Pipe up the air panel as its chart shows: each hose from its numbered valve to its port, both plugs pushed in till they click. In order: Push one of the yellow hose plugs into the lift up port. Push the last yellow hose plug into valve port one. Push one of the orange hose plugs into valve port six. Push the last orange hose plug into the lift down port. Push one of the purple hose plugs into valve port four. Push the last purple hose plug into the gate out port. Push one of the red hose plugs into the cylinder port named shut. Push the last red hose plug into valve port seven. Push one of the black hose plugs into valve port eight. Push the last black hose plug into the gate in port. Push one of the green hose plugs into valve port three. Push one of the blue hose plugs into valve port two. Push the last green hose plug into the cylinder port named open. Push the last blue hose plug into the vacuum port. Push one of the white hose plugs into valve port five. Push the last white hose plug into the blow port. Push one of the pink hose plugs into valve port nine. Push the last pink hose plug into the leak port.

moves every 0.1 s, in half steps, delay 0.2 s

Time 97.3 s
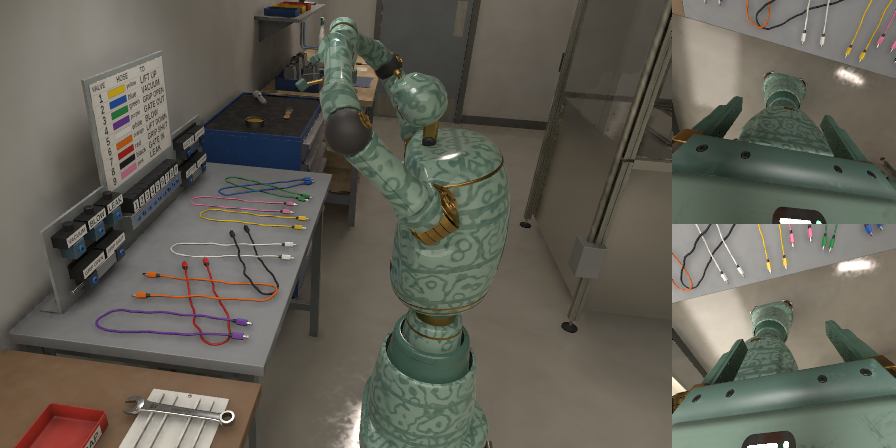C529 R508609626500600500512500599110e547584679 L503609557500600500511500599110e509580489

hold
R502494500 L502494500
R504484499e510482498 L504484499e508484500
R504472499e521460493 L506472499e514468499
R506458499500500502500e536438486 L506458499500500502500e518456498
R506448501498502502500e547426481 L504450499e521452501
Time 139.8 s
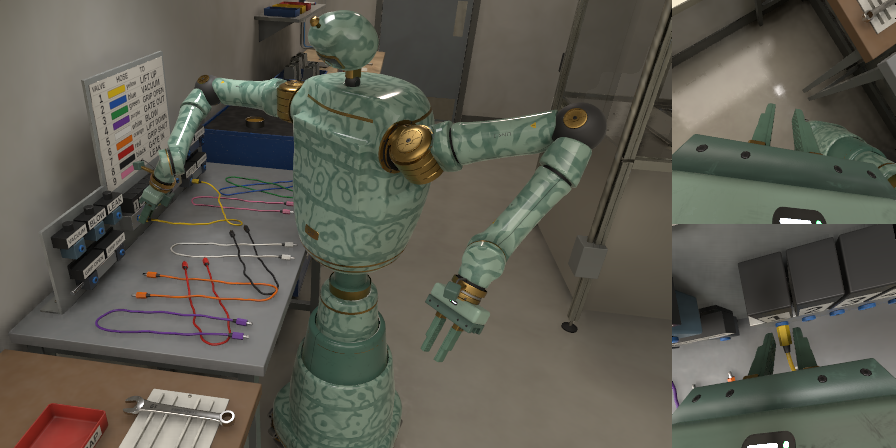C529 R365685582453588505512500599025e407601639 L553674435460587470440500580025e614568473

hold
R510486500
R530462497
R557446488
R585444474502498501500
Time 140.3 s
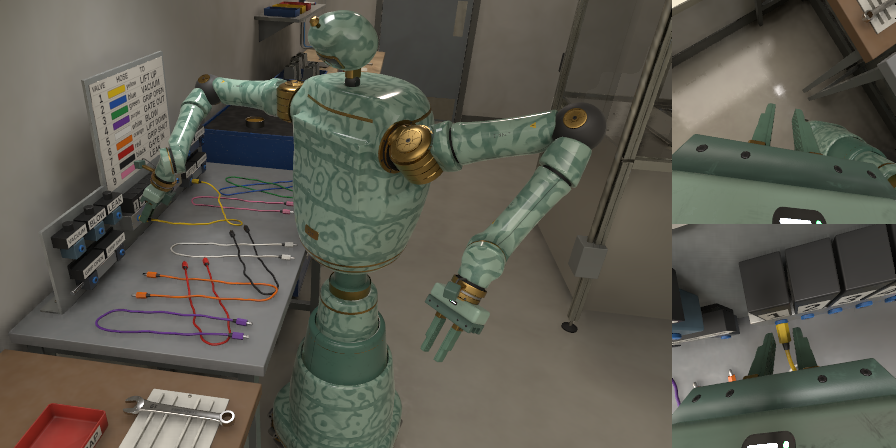C529 R367683582453588505512500599025e407600640 L553674435460587470440500580025e614568473

R588464447e477486460
R573494407502496501500e452494401
R552520379502496504500e443504356
R536534369e455510345
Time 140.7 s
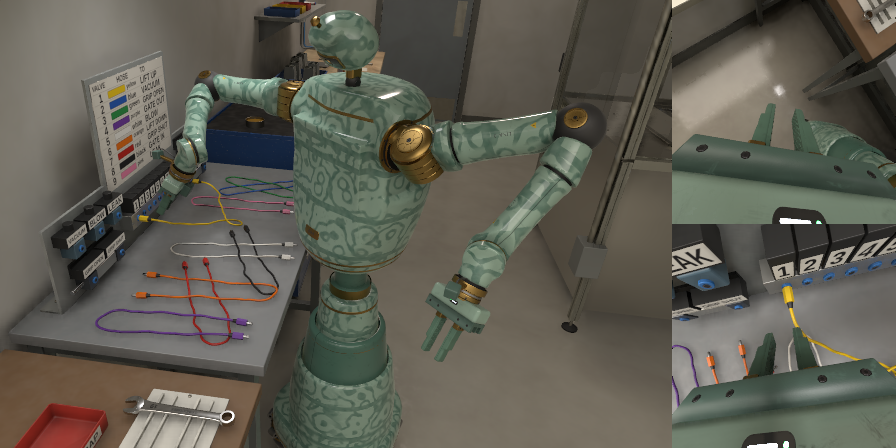C529 R383674573452588505511500599025e407598640 L554674435460587470440500580025e614568473

R526534379499498502500
R519530402
R512520434500498500500
R505508471500498500500
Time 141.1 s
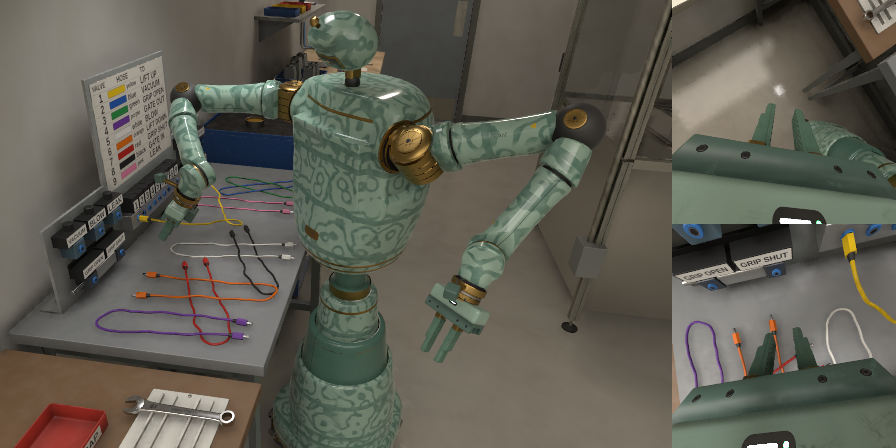C529 R390680550450587505510499600025e397600609 L553674434460587470440500580025e613568473

hold
hold
hold
R500500500
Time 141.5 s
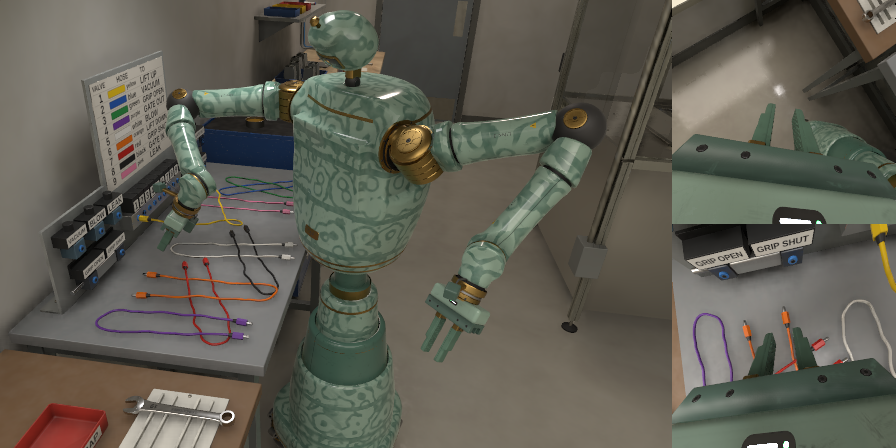C529 R391682541450586505509499600025e397602599 L553674435460587470440500580025e614568473

R497502500
R479506504
R460514507
R454536508
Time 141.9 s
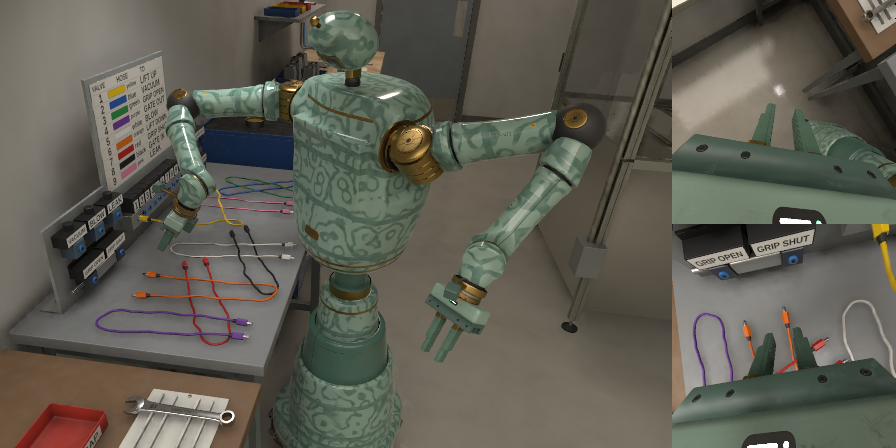C529 R391683541450586505508499600025e397602599 L553674435460587470440500580025e614568473

R460558507497500500500
R476562505
R492552501
R500530500
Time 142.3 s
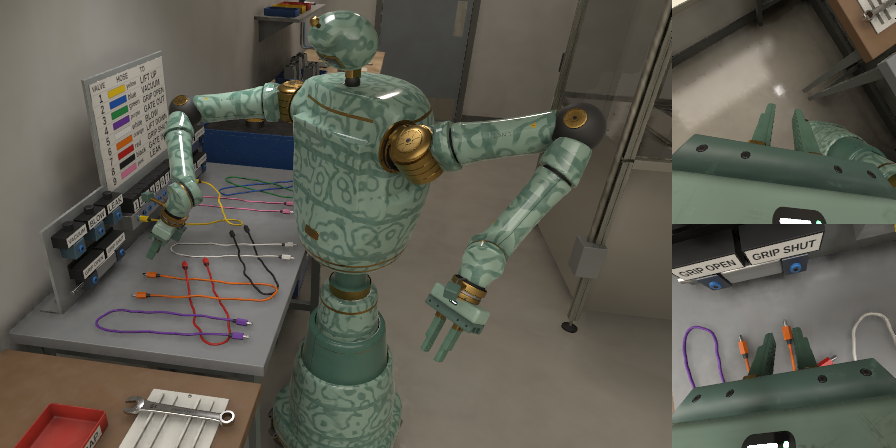C529 R382692543450587504509500600025e398607601 L553674435460587470440500580025e614568473

R502510501
hold
hold
hold
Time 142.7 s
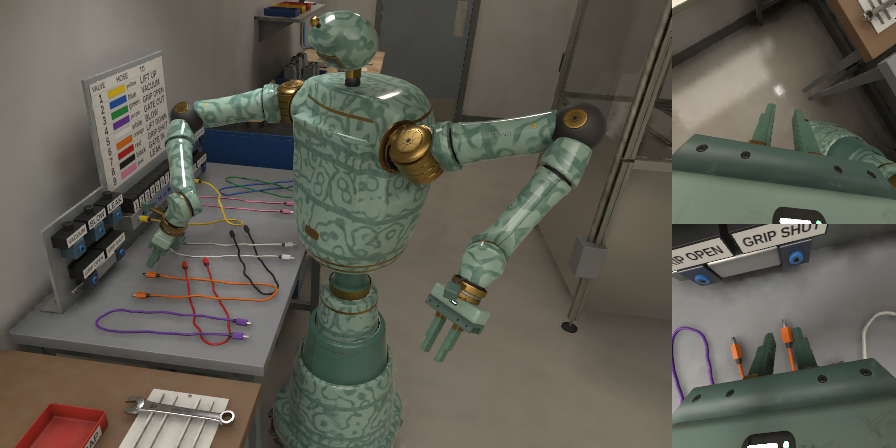C529 R381697543450586504509500600025e398611600 L553674435460587470440500580025e614568473

R496518502
R493534502501500498500
R493540502e504518485
R496536499e504516485
R500530500e504516491
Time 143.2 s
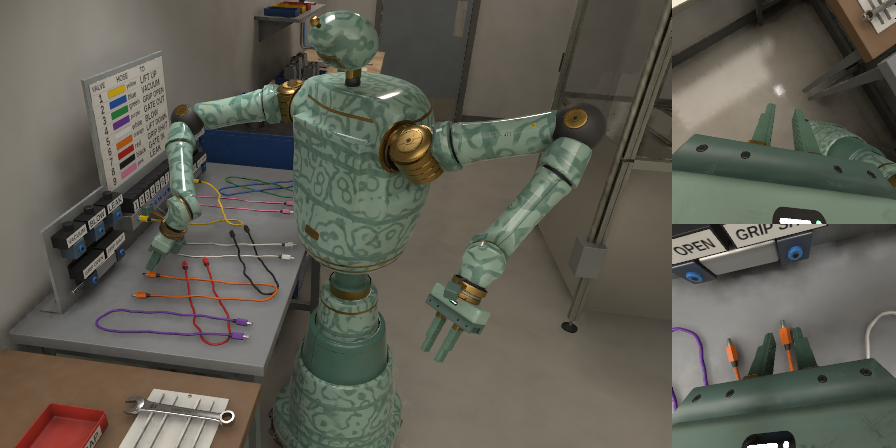C529 R381700543450587504509500600025e399613600 L553674435460587470440500580025e614568473

R500522500
R499510502
R502504501
R502500501500500500474
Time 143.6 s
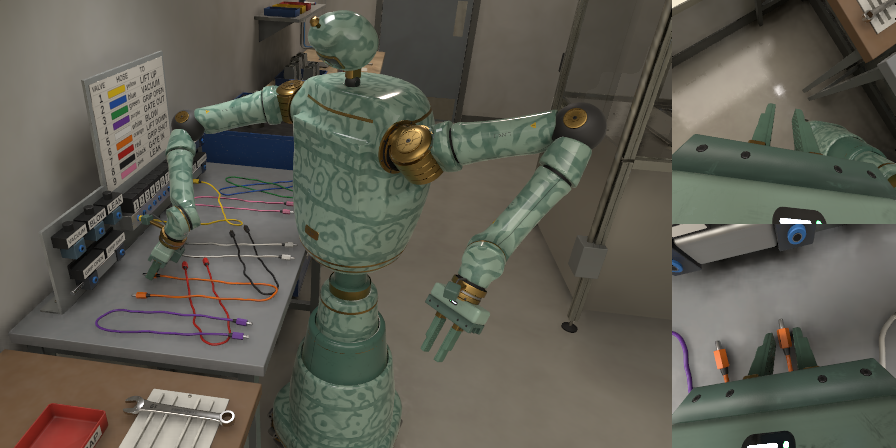C529 R380708543450587505509500600025e400616597 L553674435460587470440500580025e614568473

hold
hold
hold
hold
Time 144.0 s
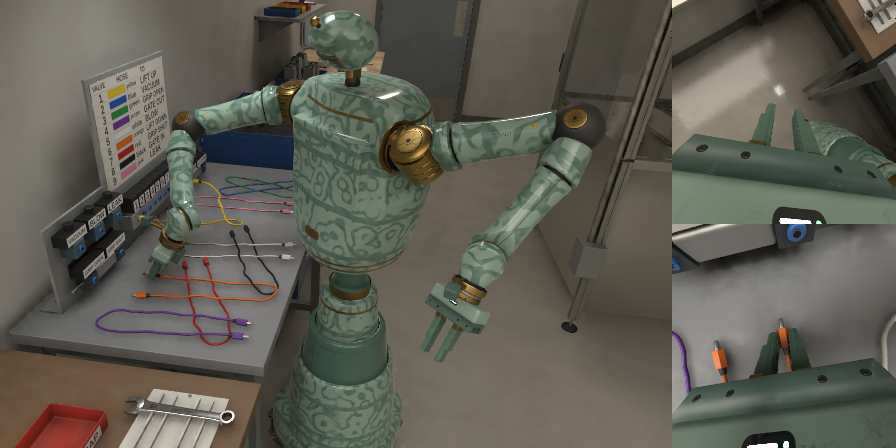C529 R380708543450587504509500600015e400617597 L553674435460587470440500580025e614568473

hold
hold
R508476499
R518448499
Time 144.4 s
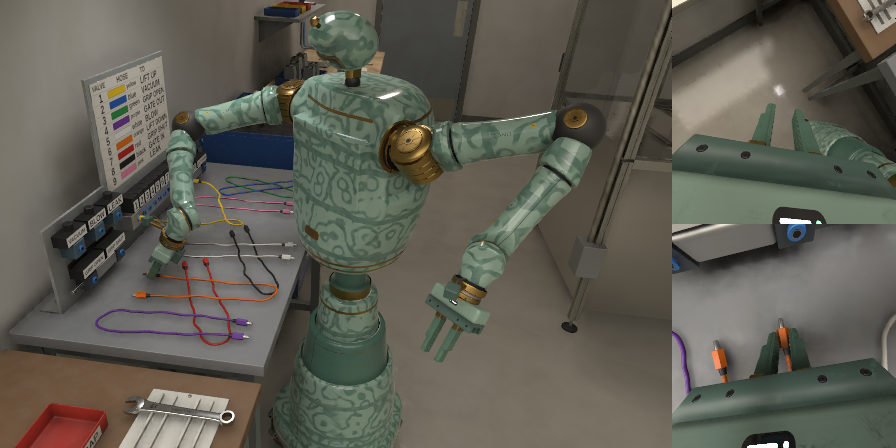C529 R380708543450587504508500600015e400617597 L553674435460587470440500580025e614568473

R524418505500500490500
R520398513500502480500e488430546
R500388530497502470500e494422568
R477392550499502464500
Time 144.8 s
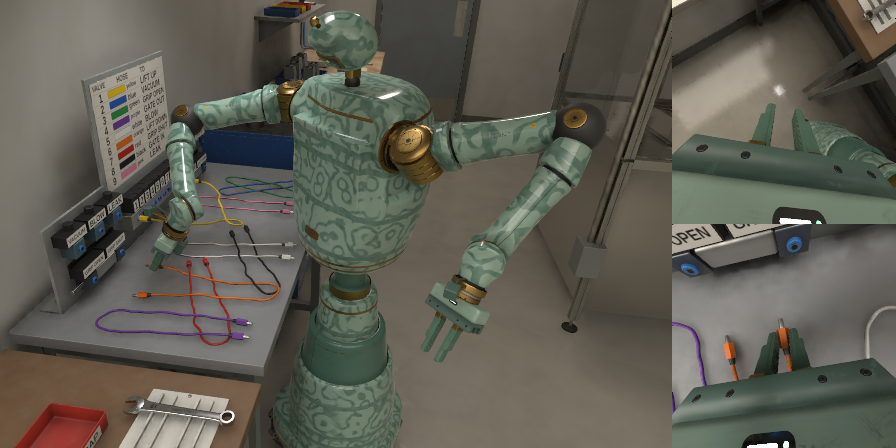C529 R383698543453588504508500600015e398611601 L553674435460587470440500580025e613568473

R460402570497502460500
R453422588498502463500
R464442611497502470500
R480460625498502476500
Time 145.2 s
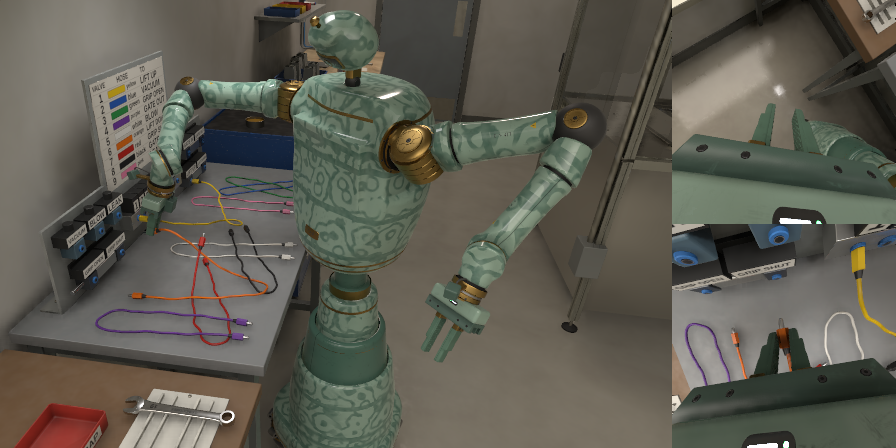C529 R380675553475597503509500600015e399597619 L553674435460587470440500580025e614568473

R498478634500502487500
R510490638501502498500
R526500638503502510500
R538508632504502518500
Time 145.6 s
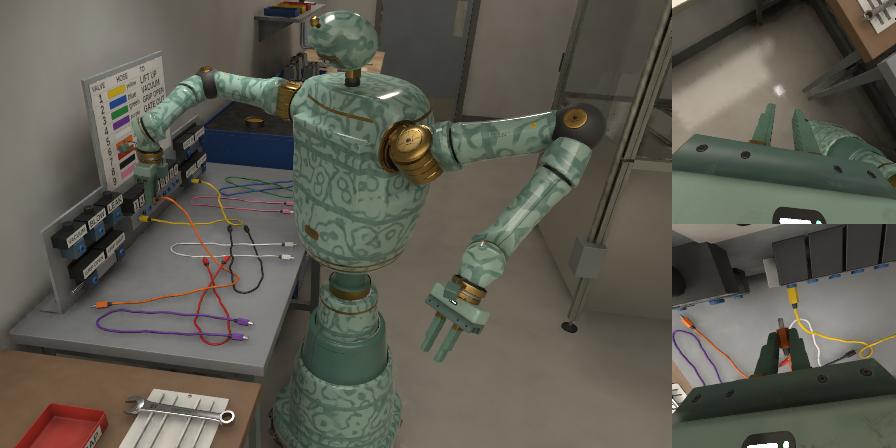C529 R375666578491600501510500599015e408595642 L553674435460587470440500580025e614568473

R558514622505502526500
R569520608505502534500e635524590 Le500500500
R553538593505502536500e626522566
R520558576506502535500e591518539 Le497498500
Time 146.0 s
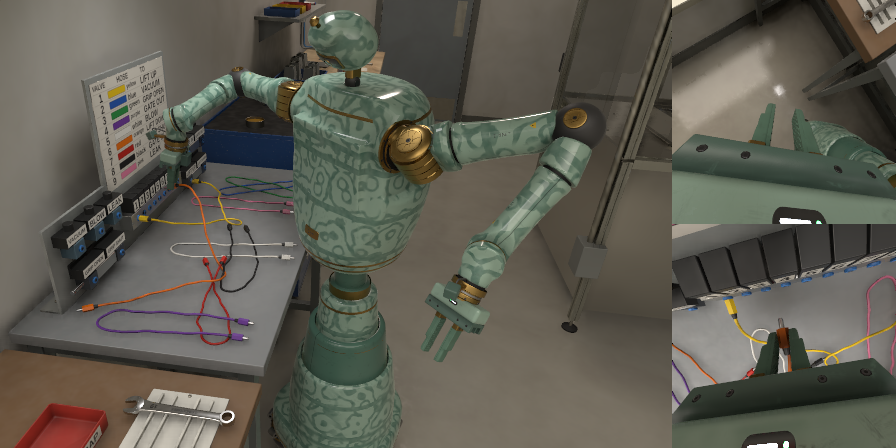C529 R383668606478598502511500599015e431599666 L553674435460587470440500580025e614568473

R473562552505500526500
R435552526503500520500e466496485
R432538511502500511500e443480479
R449524504e451484478
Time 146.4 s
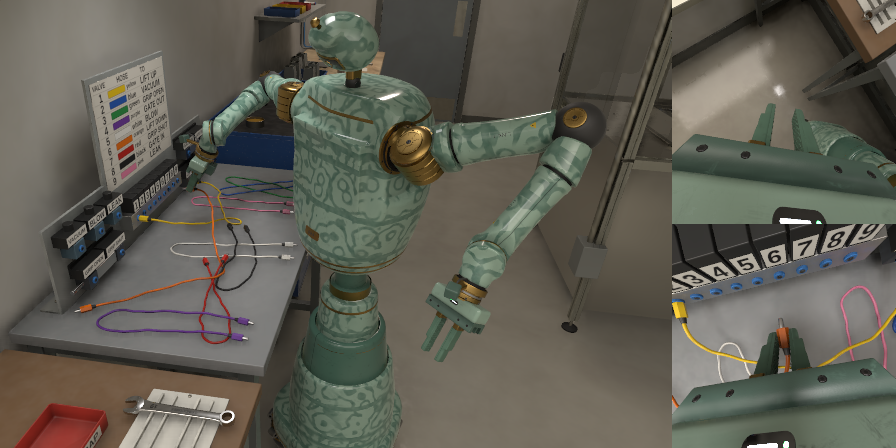C529 R388679622455589506513500599015e449603675 L554673435460586470440500580025e613568473

R473510502
hold
hold
hold
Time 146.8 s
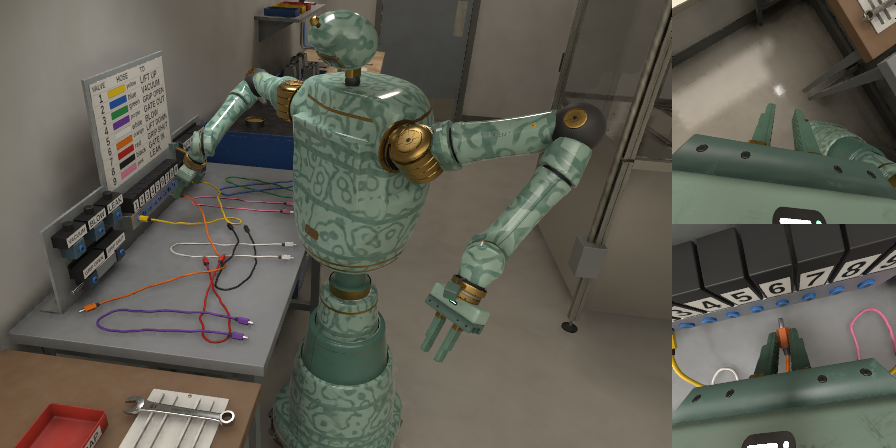C529 R377685624451587506513500599015e440601671 L553674435460587470440500580025e614568472

R495500504
R492500507
R491500508
R491500508
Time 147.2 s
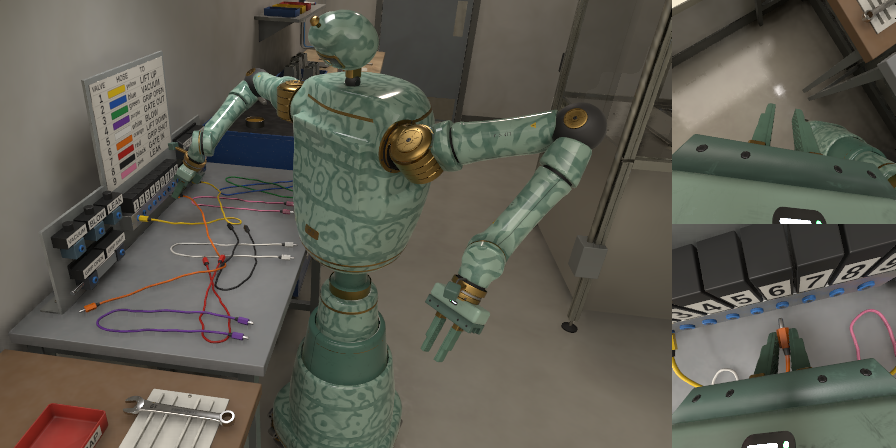C529 R377685624451587506513500599015e440600671 L553674435460587470440500580025e614568473

R492500507
R492500504
R490500500
R489500502
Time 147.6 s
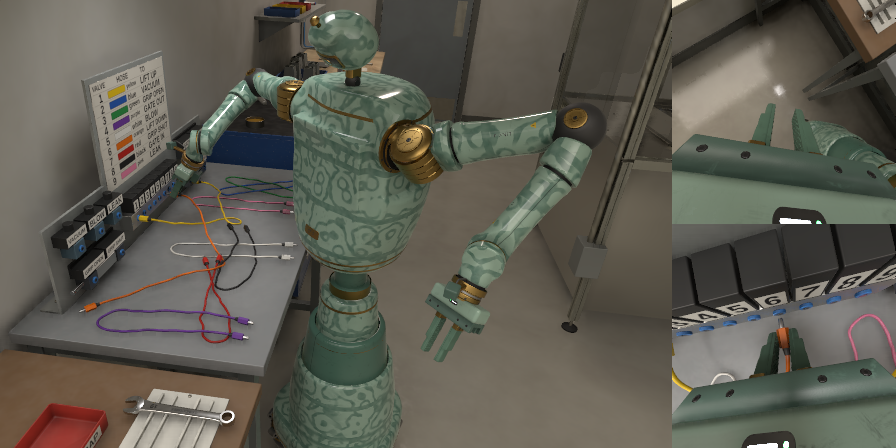C529 R375685626451587506513500599015e440600671 L553674435460587470440500580025e614568473

R489498502
R489498502
R489500502
hold
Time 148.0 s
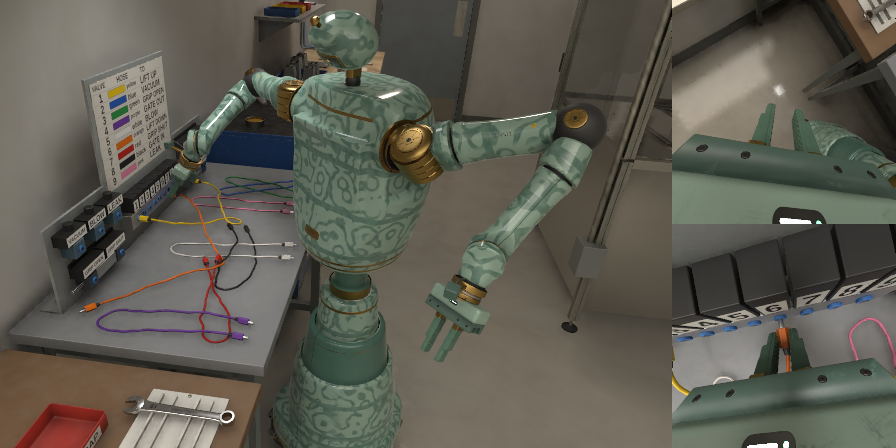C529 R373685626451587506513500599015e439600671 L554674435460587470440500580025e614568472

hold
R492500501
R484500501
R476500502
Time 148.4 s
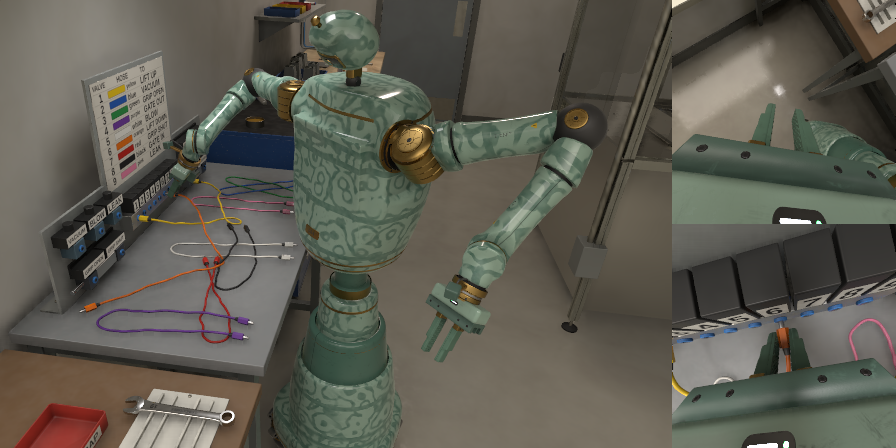C529 R372685626451587506513500599015e438600671 L554674435460587470440500580025e614568472

R473500502
R469500504
hold
hold
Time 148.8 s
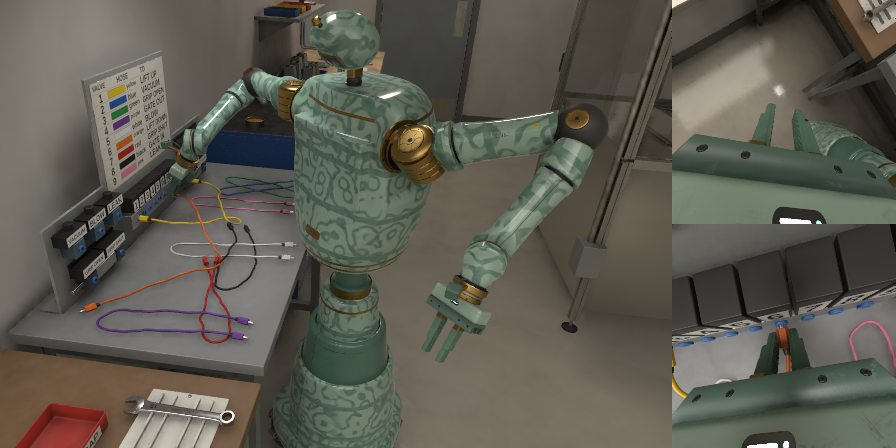C529 R371685626452588506513500599015e437600670 L554674435460586470440500580025e614568472

R487500500
R496500499
R501500498
R506498499
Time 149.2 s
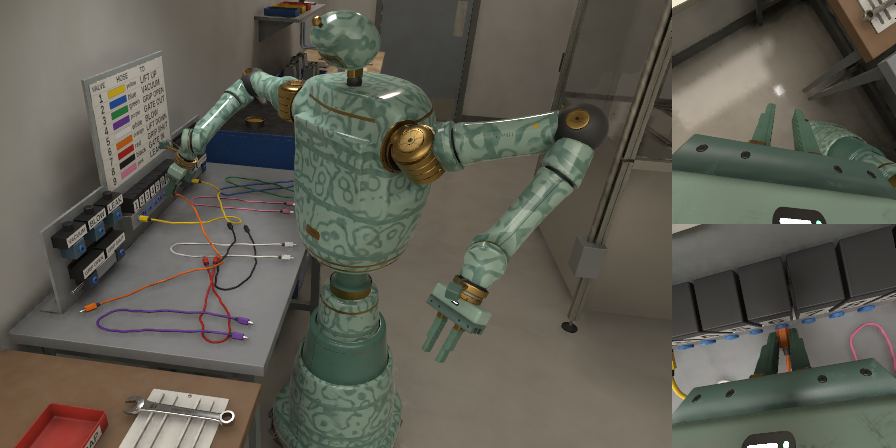C529 R370685626452588506513500599015e436600670 L554674435460586470440500580025e614568472

hold
hold
R505498496500500500510
hold
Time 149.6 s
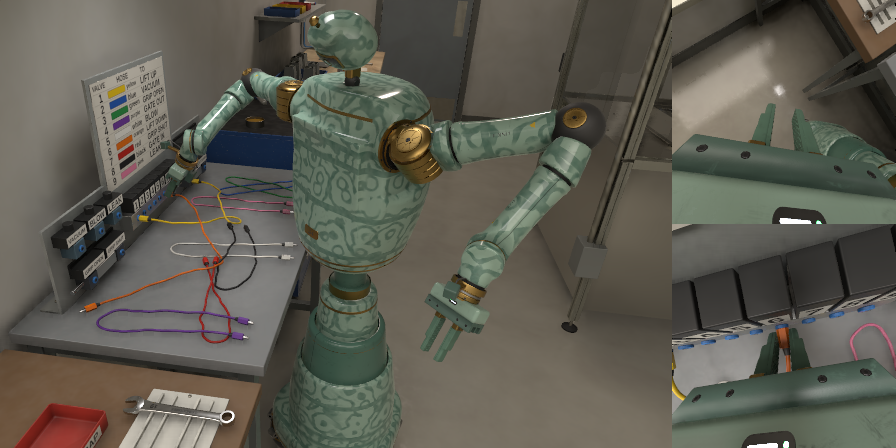C529 R370685626451587507513500599015e437600670 L553674435460587470440500580025e613568473

R503498500
hold
hold
hold
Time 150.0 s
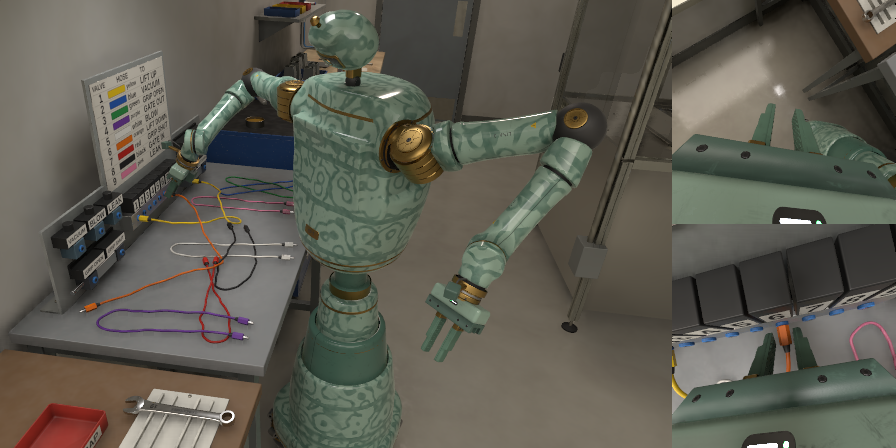C529 R371685626451587507513500599025e437600670 L553674435460587470440500580025e614568473

hold
R520478497
R540454493
R568444486500498497500
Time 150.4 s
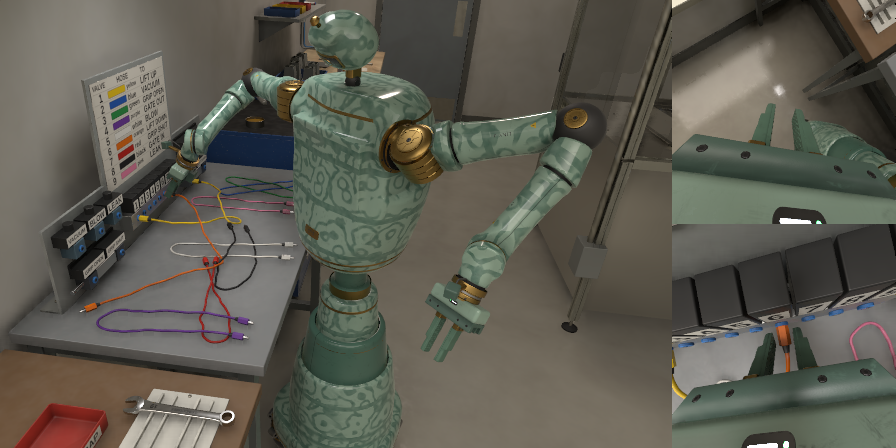C529 R371684626451587507513500599025e437600670 L553674435460587470440500580025e614568473

R582446472500494497500e556500522
R562460432500490497500
R532476391500490497500
R504492370501488496500
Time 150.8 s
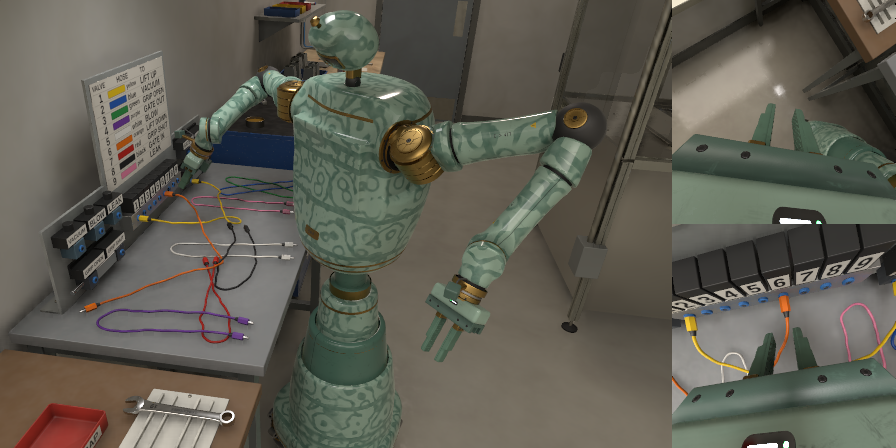C529 R384674623452587505511500599025e448599675 L554674435460587470440500580025e613568473

R486502366501486496500
R478504363500486497500
R478504367498486499500e391494389
R476504366498486499500e405490383
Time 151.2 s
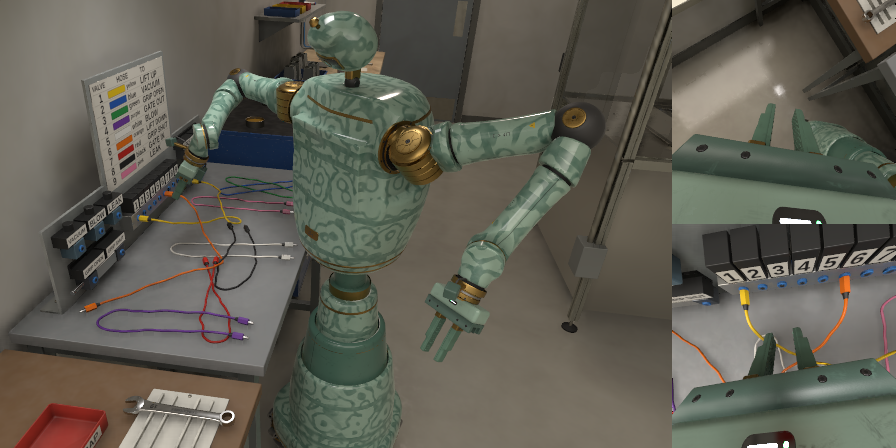C529 R386672597453588501502499600025e427600663 L553674435460587470440500580025e613568473

R473504367499486502500e422494381
R474506365499484502500e438502380
R475504368498484503500
R475506368498486503500
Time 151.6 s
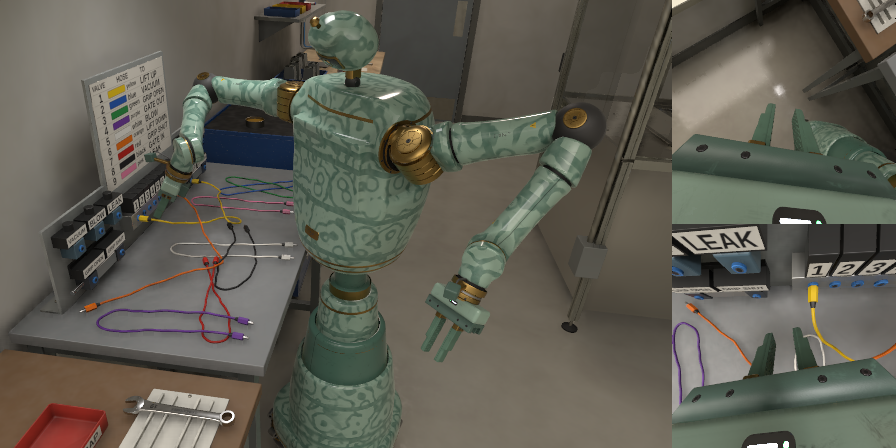C529 R380673565454589496491499600025e406599638 L553674435460587470440500580025e613568473

R474512372499488504500
R476526373499490504500
R477542382498492503500
R480564407498494503500
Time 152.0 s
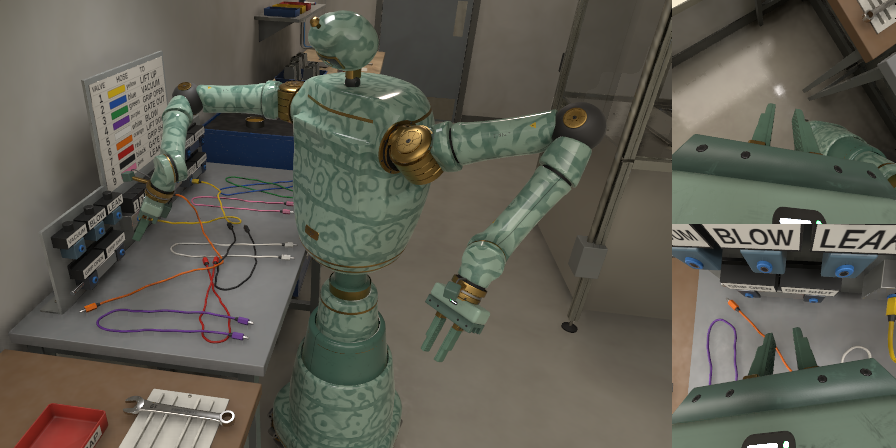C529 R375676537452588492481499598025e398601612 L553674435460587470440500580025e613568473

R486580436e514548428
R491578468e515544454
R496562489e511536478
R497536500
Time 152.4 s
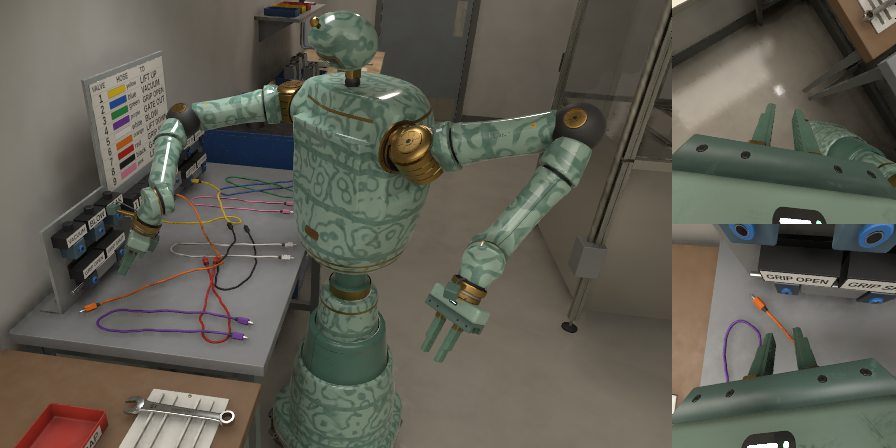C529 R371690518451587490479499598025e399610590 L553674435460587470440500580025e613568473

hold
hold
hold
hold
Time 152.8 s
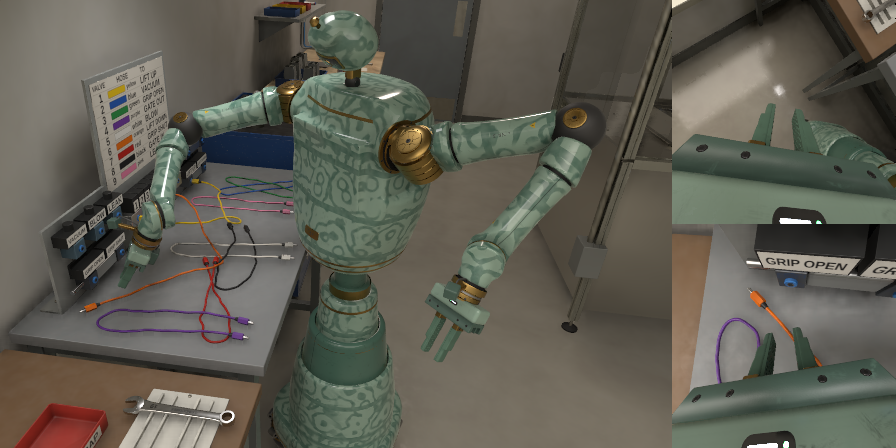C529 R371697517451587490478500598025e401615586 L553674435460587470440500580025e613568473

hold
R500500503
R499500504
hold
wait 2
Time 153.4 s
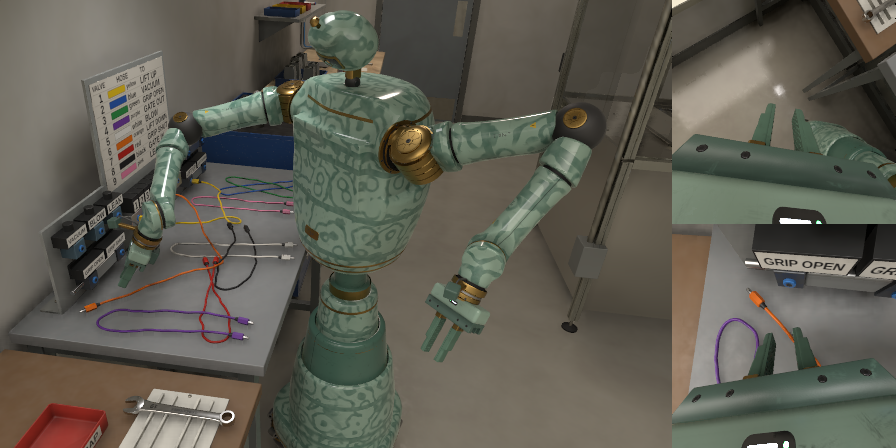C529 R371697518451587489478500598025e400615587 L553674435460587470440500580025e613568473

R483510492500500500503
R469524484
R472540487
R483550492
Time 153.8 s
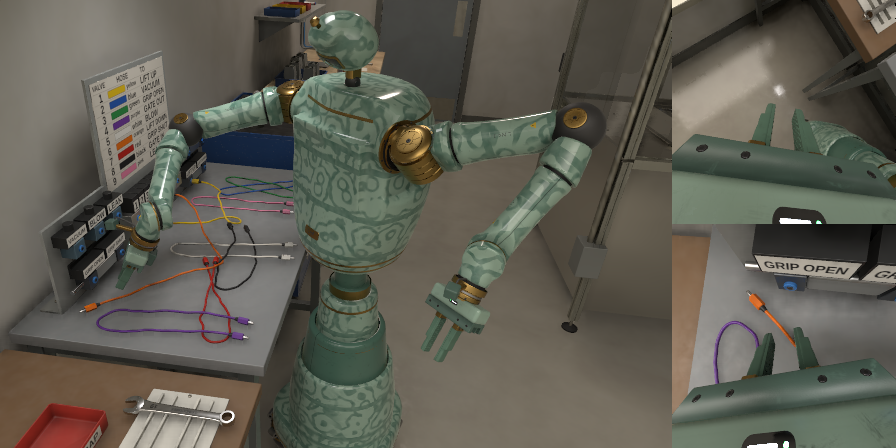C529 R369698517451587489478500598028e401615586 L553674435460587470440500580025e613568473

R494544498
R500532500
R500516500
hold
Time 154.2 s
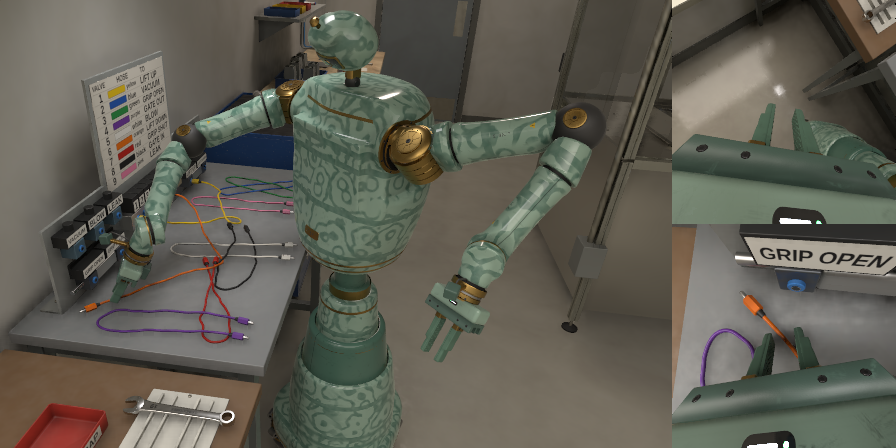C529 R365707515451587490478499598028e404622581 L553674435460587470440500580025e613568473

R500508500500500500472
hold
hold
R498508509501500498500
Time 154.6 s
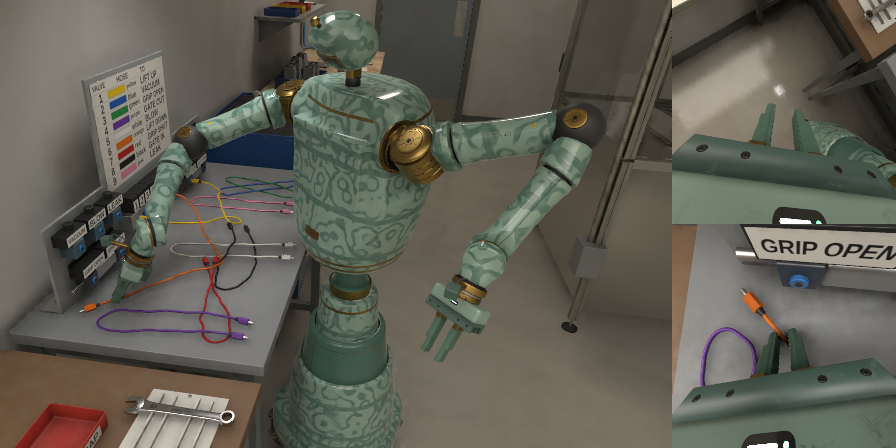C529 R365708514451586488478501598005e404623581 L554674435460587470440500580025e613568473

hold
hold
hold
R509490514
R521474521e486476522
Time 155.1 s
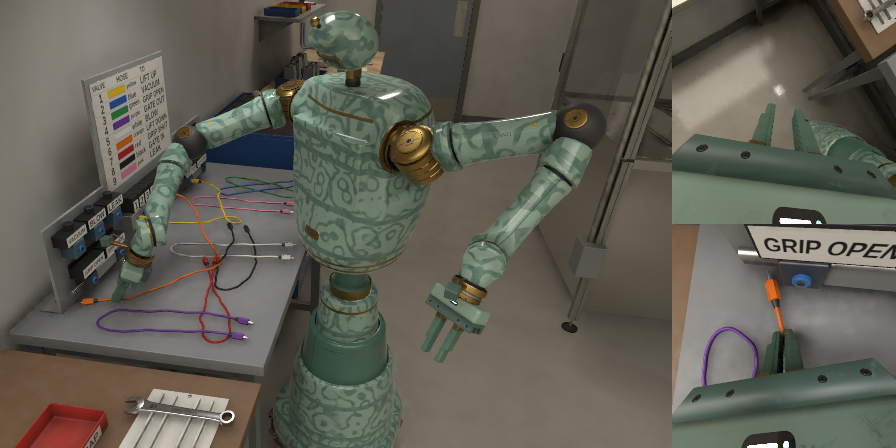C529 R365708514451586488478501597005e404623581 L554674435460587470440500580025e613568473

R534464518e485470526
R544468521e487476528
R549476522e489484527
R550486523e493490522
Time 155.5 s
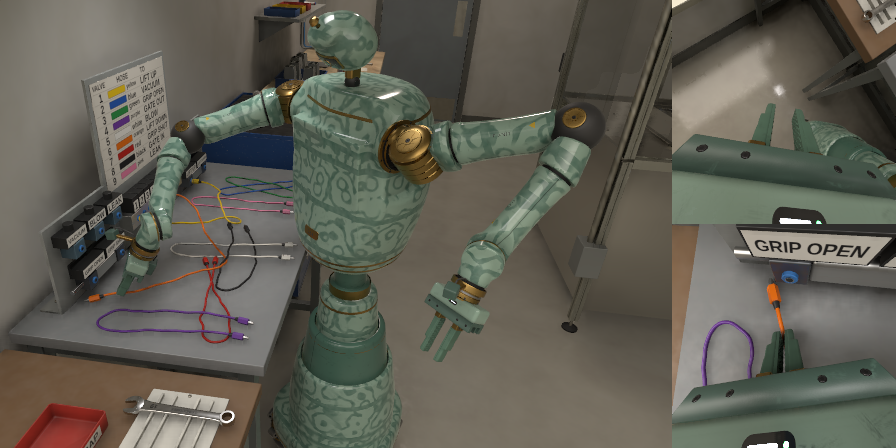C529 R369704518451587489478500598005e402619585 L553673435460587470440500580025e613568473

R552494524
R552500527
R555506527
R553510526
